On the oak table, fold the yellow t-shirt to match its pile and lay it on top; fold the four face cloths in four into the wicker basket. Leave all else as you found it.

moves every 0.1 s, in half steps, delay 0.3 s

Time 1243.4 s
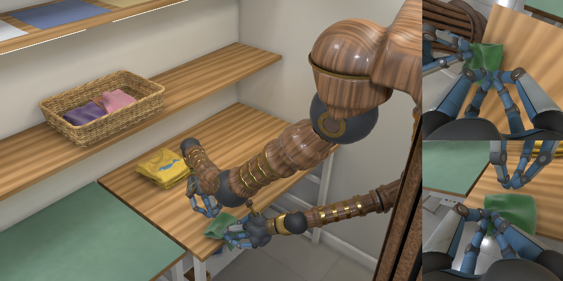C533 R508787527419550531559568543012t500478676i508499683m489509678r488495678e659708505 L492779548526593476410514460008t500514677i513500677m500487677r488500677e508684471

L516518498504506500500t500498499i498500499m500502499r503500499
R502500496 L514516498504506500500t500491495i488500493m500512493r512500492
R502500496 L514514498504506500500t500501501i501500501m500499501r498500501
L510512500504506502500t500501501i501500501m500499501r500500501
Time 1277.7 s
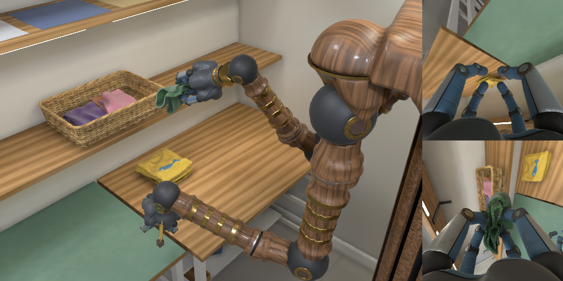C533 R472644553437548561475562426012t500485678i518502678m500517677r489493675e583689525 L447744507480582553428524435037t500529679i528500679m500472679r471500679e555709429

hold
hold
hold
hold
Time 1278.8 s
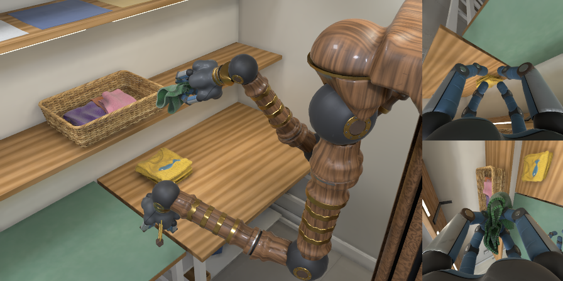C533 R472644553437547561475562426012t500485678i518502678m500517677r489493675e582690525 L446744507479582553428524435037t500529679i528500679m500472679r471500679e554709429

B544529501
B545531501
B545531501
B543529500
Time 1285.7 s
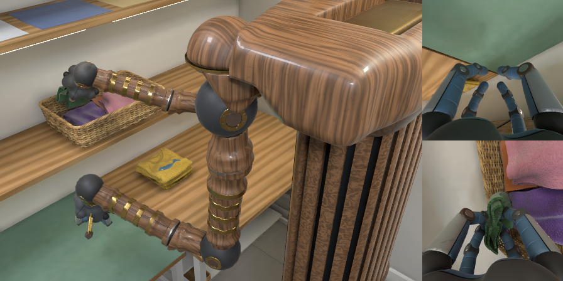C533 R367668606461553575455560434012t500485678i518502678m500517677r490493675e496656545 L391744516479582553428524434037t500529679i528500679m500472679r471500679e500709439

R514512492492490496500
R516512488492490494500
R518510484492490496500
R518508484492492496500
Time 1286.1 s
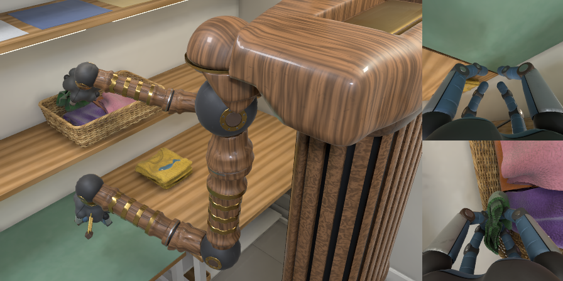C533 R367672606459557571458558430012t500485678i519502678m500517677r490493675e497657546 L391744516479582553428524435037t500529679i528500679m500472679r471500679e500709439

R516508486492492494500e504508494
R516508488494492496500
R514508488494492496500
R514506490494494494500
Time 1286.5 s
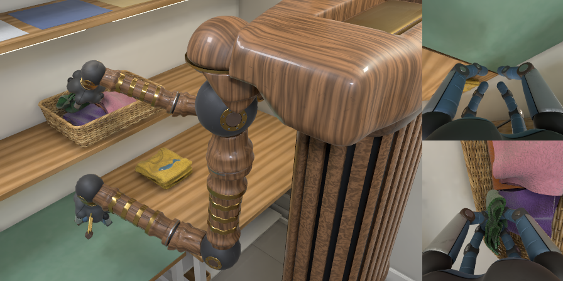C533 R370675602456563565466555424012t500486678i518502678m500517677r490493675e500661547 L391744516479582553428524435037t500529679i528500679m500472679r471500679e500709439

R512504490494494496500
R512506490494494496500
R510504492494494496500t500529479
R508500494496496498500
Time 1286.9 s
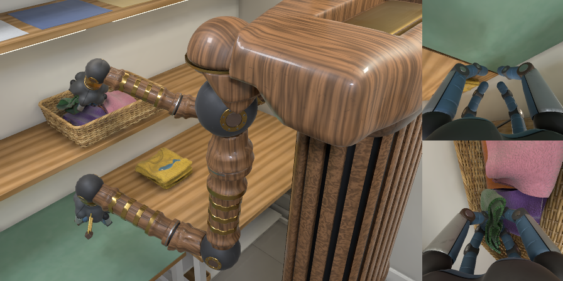C533 R372677600455567559473553419012t500486678i518502678m500517677r490493675e502664546 L391744516479582553428524435037t500529679i528500679m500472679r471500679e500709439

R506500496
hold
R504498500
hold
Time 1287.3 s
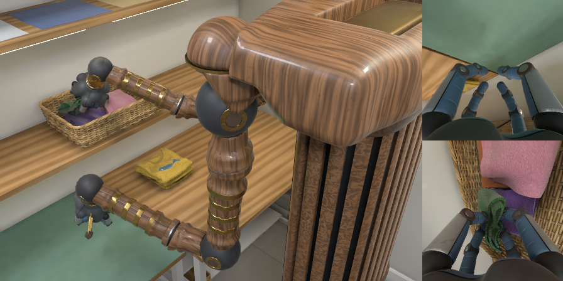C533 R373679598454570554477550416012t500486678i518502678m500518678r490494675e503665546 L391744516479582553428524435037t500529679i528500679m500472679r471500679e500709439

hold
R508500498498498498500
R510502494494496494500
R512504492492494494500
R512504490492494494500
R514506490490494492500
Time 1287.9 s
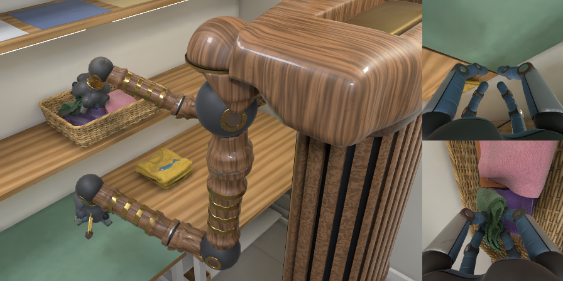C533 R374679597455572553479549416012t500486678i518503678m500518678r490494675e503665546 L391744516479582553428524435037t500529679i528500679m500472679r471500679e500709439

R514508488490492490500
R514510488490492490500
R512508490490494490500
R510508492490494492500
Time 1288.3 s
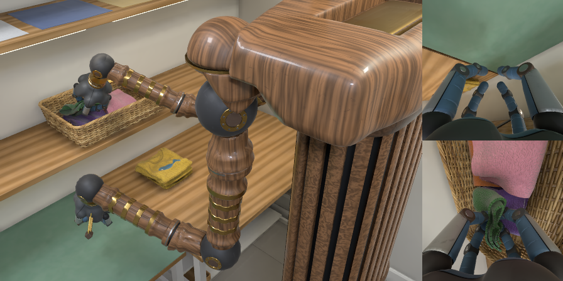C533 R376681595457577546486545412012t500486678i518503678m500518678r490494675e503665547 L391744516479582553428524435037t500529679i528500679m500472679r471500679e500709439

R510508492490492492500
R510508494492494492500
R508504496494496494500
R508502496
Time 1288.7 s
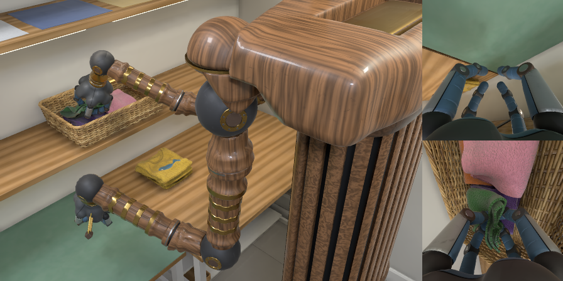C533 R378684592460583538493539408012t500486678i518503678m500518678r490494675e502664547 L391744516479582553428524435037t500529679i528500679m500472679r471500679e500709439

hold
hold
hold
hold
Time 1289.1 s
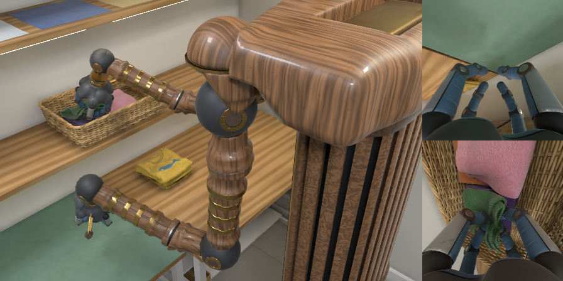C533 R379685591461586535497536407012t500486678i518503678m499518678r490494674e502663548 L391744516479582553428524435037t500529679i528500679m500472679r471500679e500709439

hold
Rr535504472
Rt500523483i465497473m501465473r528504478
R504496500t500501494i489497490m501489490r504504494
Rt500481500i516497499m501516499r476504503
R504496500t500475501i524497501m500524501r468504505
R504494500500500498500t500472503i526497502m500527503r465508506
Rt500483502i517499502m500518502r478505503
R504494500t500495501i505500501m500506501r493503501
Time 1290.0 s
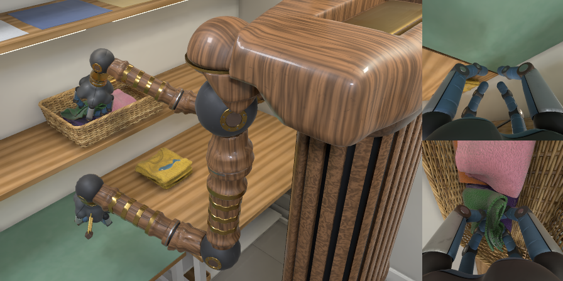C533 R379685591462586535497536407029t500476676i525502676m500524676r481495674e502663548 L391744516479582553428524435037t500529679i528500679m500472679r471500679e500709439

Rt500502500i499500500m500499500r501500500
R504494500498500500500m500497500r504499500
R504494500i498500500
hold
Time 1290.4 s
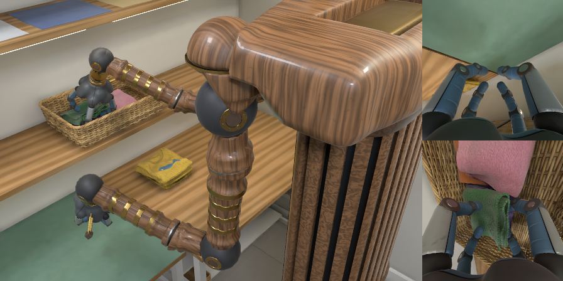C533 R379685591462586535498536407071t500455679i545500679m500546679r454501679e501662548 L391744516479582553428524435037t500529679i528500679m500472679r471500679e500709439

R506496500
R506494500
hold
R504496500
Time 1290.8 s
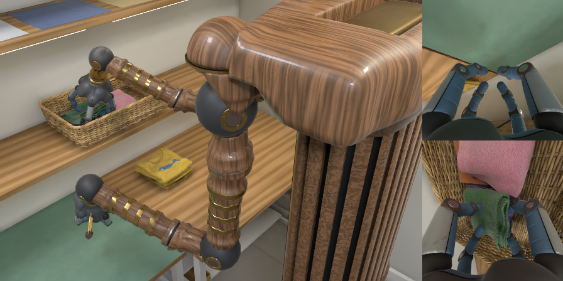C533 R379684591463586534498536407066t500457679i543500679m500543679r457500679e501662548 L391744516479582553428524435037t500529679i528500679m500472679r471500679e500709439

R504496500
hold
R504496500
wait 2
R506492500
R506486498502500504500
R508482498504500506500
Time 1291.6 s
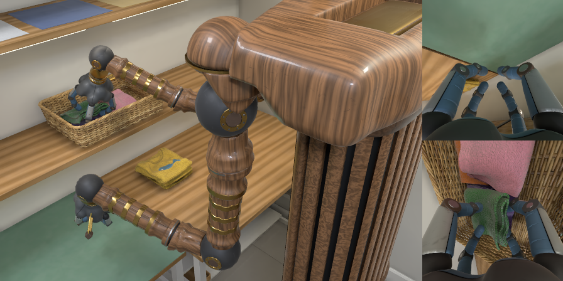C533 R379683591463586534498536407066t500457679i543500679m500543679r457500679e501662548 L391744516479582553428524435037t500529679i528500679m500472679r471500679e500709439

R510480498506500506500
R510478496506500506500
R510478496506500506500
R512478496508500508500
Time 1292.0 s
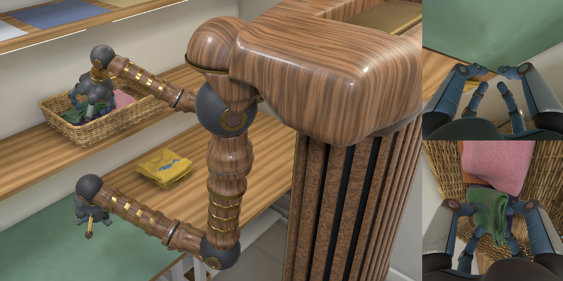C533 R380681591461585535497537407066t500457679i543500679m500543679r457500679e502663548 L391744516479582553428524435037t500529679i528500679m500472679r471500679e500709439

R512478496508500510500
R514478494508502510500
R514476494510502510500
R514478492510502508500
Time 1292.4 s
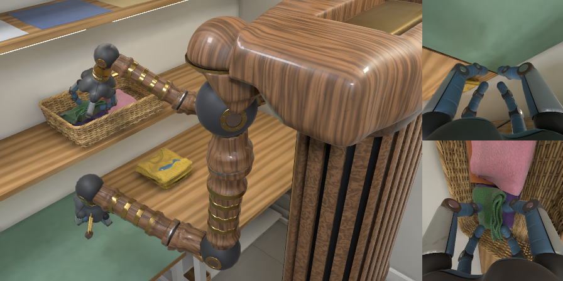C533 R381676590456581539495542409066t500457679i543500679m500543679r457500679e504666548 L391744516479582553428524435037t500529679i528500679m500472679r471500679e500709439

R516478492508502508500
R516474490508502508500
R518476492508502508500
R518476492506502508500
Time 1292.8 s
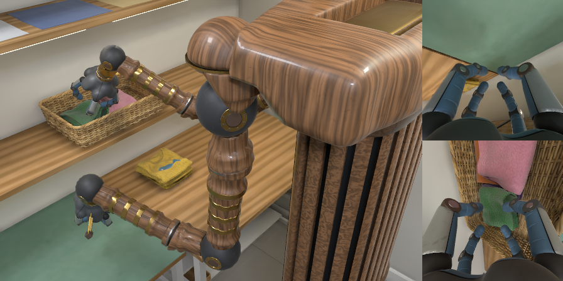C533 R383672589451575545491547412066t500457679i543500679m500543679r457500679e508671546 L391744516479582553428524435037t500529679i528500679m500472679r471500679e500709439

R516476494506502506500
R516478494506500506500
R514480492504500506500
R514482494504502504500
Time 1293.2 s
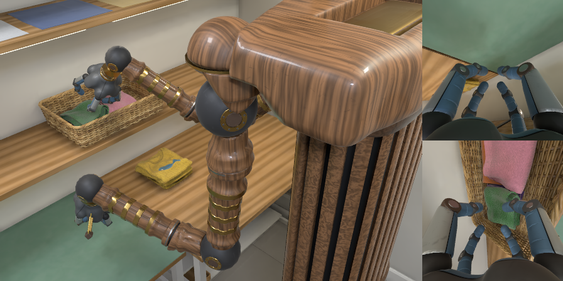C533 R386666587447569550487551415066t500457679i543500679m500543679r457500679e511674545 L391744516479582553428524435037t500529679i528500679m500472679r471500679e499709439

R512484496
R508490498502500502500
hold
hold
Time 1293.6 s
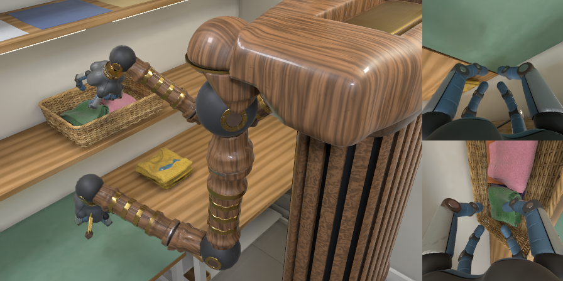C533 R389662586445565553484554417066t500457679i543500679m500543679r457500679e512676545 L391744516479582553428524435037t500529679i528500679m500472679r471500679e499709439

hold
hold
R504492492
R504484486502500502500
R504478480e494496486
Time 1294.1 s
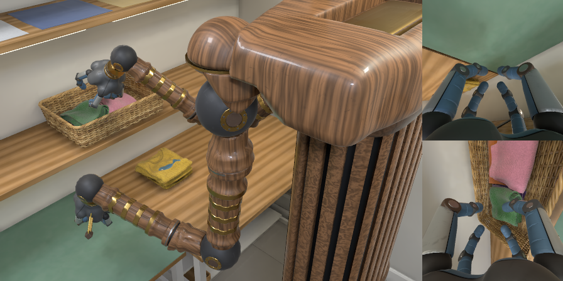C533 R389661586445564553484554418066t500457679i543500679m500543679r457500679e513676544 L391744516479582553428524435037t500529679i528500679m500472679r471500679e499709439

R504478476502500502500
R502476472502500502500
R500476470502500502500
R498476466
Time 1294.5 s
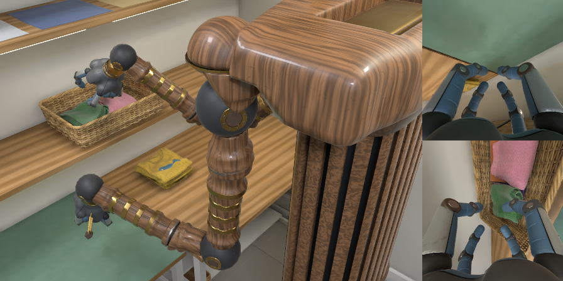C533 R389658582444563554483555418066t500457679i543500679m500543679r457500679e512676543 L391744516479582553428524435037t500529679i528500679m500472679r471500679e499709439

R494480466
R490484464
R488488464
R488490466
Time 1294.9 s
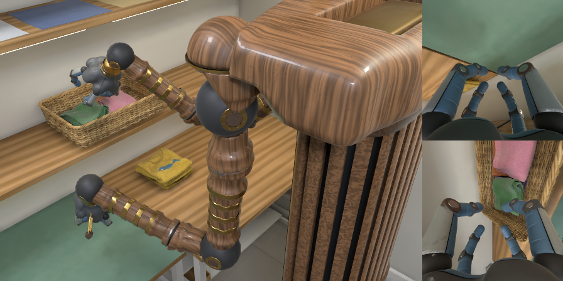C533 R388653575443562554483556419066t500457679i543500679m500543679r457500679e510675540 L391744516479582553428524435037t500529679i528500679m500472679r471500679e500709439

R488490470
R490494474
R494496478
R500496488
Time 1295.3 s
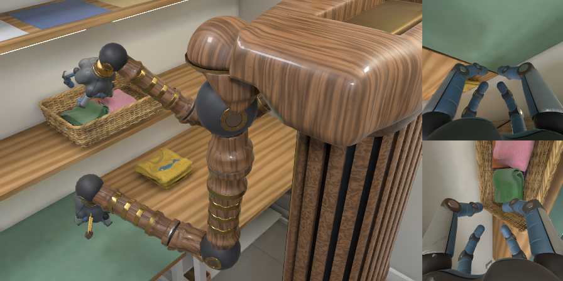C533 R384651568443562555482556419066t500457679i543500679m500543679r457500679e507672538 L391744516479582553428524435037t500529679i528500679m500472679r471500679e500709439

hold
hold
hold
hold
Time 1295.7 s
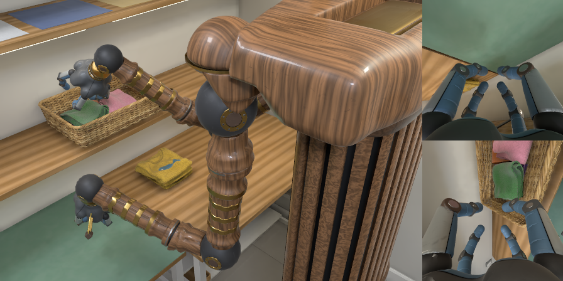C533 R383650564444562555483556419066t500457679i543500679m500543679r457500679e505670536 L391744516479582553428524435037t500529679i528500679m500472679r471500679e500709439

R502496500
hold
hold
hold
R514494500500500502500t500494500i506500500m500506500r494500500 L502496494t500506500i506500500m500494500r495500500
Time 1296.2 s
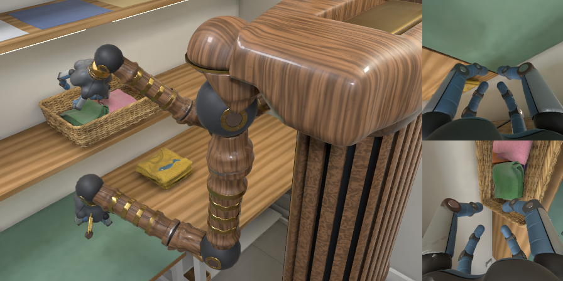C533 R383650564443562555483556419066t500457679i543500679m500543679r457500679e505670536 L391744516479582553428524435037t500529679i528500679m500472679r471500679e500709439

R526492500502500502500t500489500i512500500m500511500r488500500 L500494488t500511500i512500500m500489500r489500500
R532490500t500484500i516500500m500516500r484500500 L500494486t500516500i516500500m500484500r484500500
R536488498502500502500t500483500i518500500m500518500r482500500 L502494488t500517500i518500500m500482500r482500500
R538486498t500484500i517500500m500517500r483500500 L502494488t500517500i519500500m500481500r482500500
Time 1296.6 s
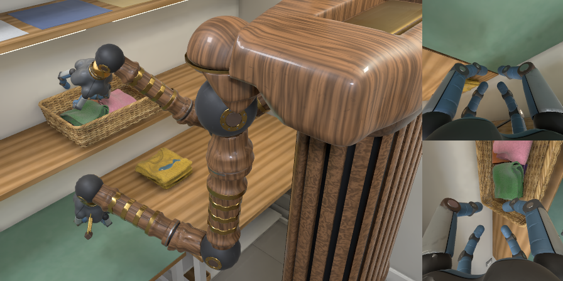C533 R384650564443561555482556419072t500454679i545500679m500545679r455500679e505670536 L390744515479582553428524434043t500532679i531500679m500469678r469500679e500709439

R542486498502502502500 L500494488t500517500i519500500m500481500r481500500
R544488498502502502500 L500494488t500518500i519500500m500481500r481500500
R548488498502500502500 L500494486t500514500i515500500m500485500r485500500
R550486502502500502500 L500494486
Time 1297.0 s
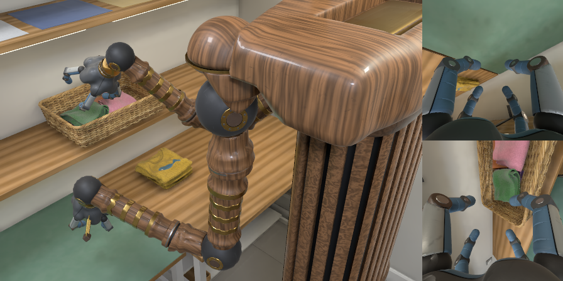C533 R391647564442560555481557420112t500434679i566500679m500565679r435500679e509674536 L390743512479582553428524435085t500553679i552500679m500448679r448500679e500709439

R552486502502500502500m500501500 L500494486
R554488504502502502500 L500494486
R556492504 L500494486
R556492504502500502500 L500494488
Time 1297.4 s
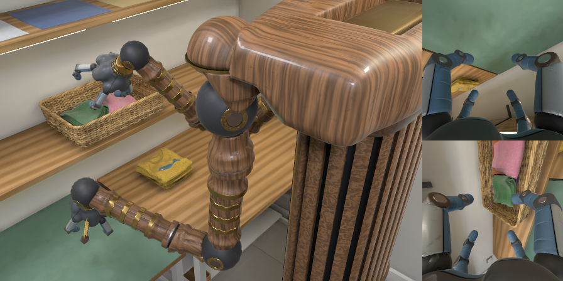C533 R401644563441558556480557421119t500431679i569500679m500569679r431500679e513679537 L389742510479582553428524435118t500569679i569500679m500431679r432500679e500709439

R556494506 L500494488
R554496508502500500500 L502494488
R554496508502502500500 L502494486
R552498508502502502500 L500494486
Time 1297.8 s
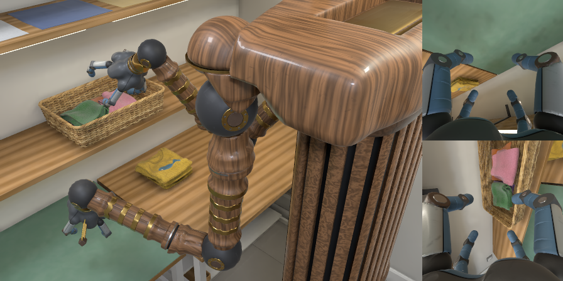C533 R413643564440556557479558421119t500431679i569500679m500569679r431500679e519683537 L389741507479582553428524435119t500569679i569500679m500431679r431500679e500709438

R550498508e526520494 L500494488
R548500508502500500500 L500494488
R544500508502500500500 L500494486
R540500508 L500494486
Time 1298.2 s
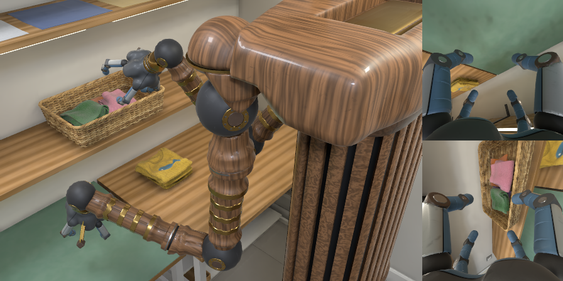C533 R424642566439554558479559422119t500431679i569500679m500569679r431500679e525688537 L388740504479582553428524434119t500569679i569500679m500431679r431500679e500709438

R538498508502502502500 L500494488
R534500506 L500494488
R528500504 L500494486
R518498502
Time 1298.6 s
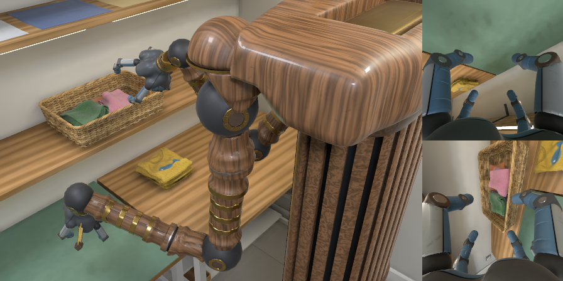C533 R433642568439554558478560423119t500431679i569500679m500569679r431500679e531692536 L388740501479582553428524435119t500569679i569500679m500431679r431500679e500709438

hold
hold
hold
hold
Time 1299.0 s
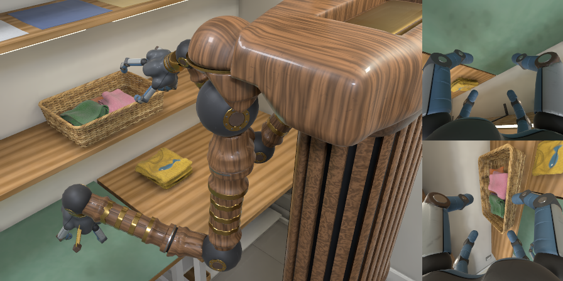C533 R437642569439553559478560423119t500431679i569500679m500569679r431500679e534694536 L387739499479582553428524435119t500569679i569500679m500431679r431500679e500709438

hold
hold
hold
hold
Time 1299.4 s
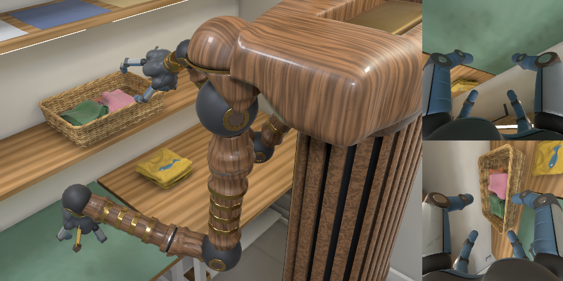C533 R437643569439553559478560423119t500431679i569500679m500569679r431500679e534694536 L387739499479582553428524435119t500569679i569500679m500431679r431500679e500709438

hold
hold
hold
hold
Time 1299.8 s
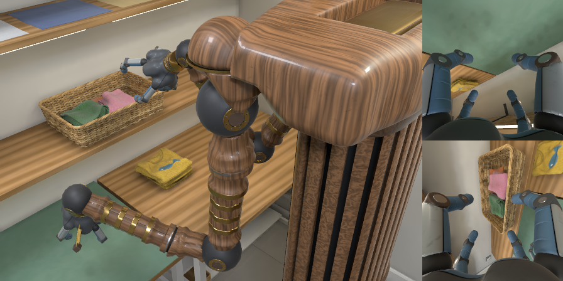C533 R437642569439553559478560423119t500431679i569500679m500569679r431500679e534694536 L387739499479582553428524435119t500569679i569500679m500431679r431500679e500709438

done
